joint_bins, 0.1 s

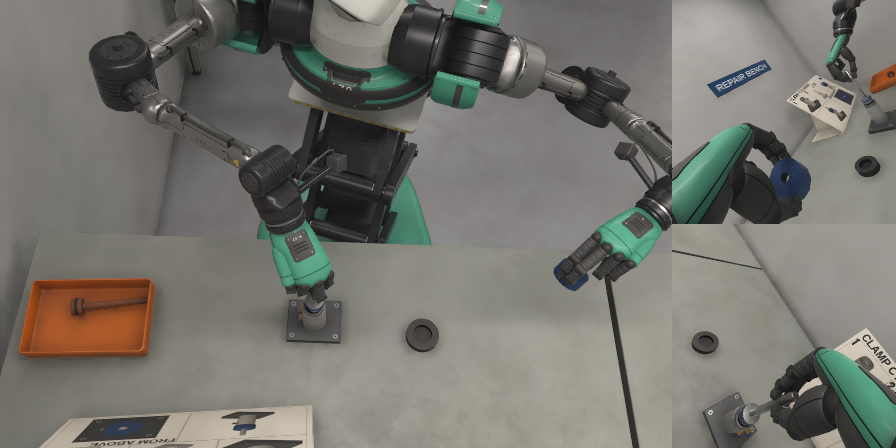R joints 110 23 -86 94 84 -65 27, 517 76 205, 2 0 -100, 68 73 1, 3, tips 15 35 124, 24 53 125, 6 53 125, -10 43 56, -22 42 51. L joints 149 129 -109 110 122 -71 -47, 373 465 216, 47 -33 -82, -68 45 -58, 41, tips 13 -18 124, 22 -74 125, 6 -73 125, -10 -43 56, -22 -42 51. Torso joints 230. Base. Camera 881 222 1163, -44 -13 -89, -31 95 1

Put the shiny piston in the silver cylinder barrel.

127 128 128 128 128 128 128 0 128 128 128 128 128 128 128 128 128 128 128 128 128 128 128 128 128 128 128 128 128 128 68 128 128 128 128 128 128 128 128 128 128 128 128 128 128 128 128 128 128 128
